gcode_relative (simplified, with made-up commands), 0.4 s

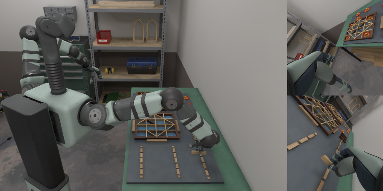R 374 -570 71, 1 1 -100, 90 44 1, 3, tips 13 32 103, 20 48 105, 5 47 104, -8 35 48. L 482 183 254, 0 0 -100, -100 0 0, 81, tips 13 10 103, 18 -89 104, 3 -89 105, -11 -90 102. Base. Camera -457 -706 834, 76 43 -48, 49 -87 1

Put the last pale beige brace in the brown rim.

T1 G91 G1 X18.1 Y93.3 Z4.2 A1.4 B-0.1 C-10.3 S0.0
T2 G91 G1 X0.2 Y0.3 Z-0.2
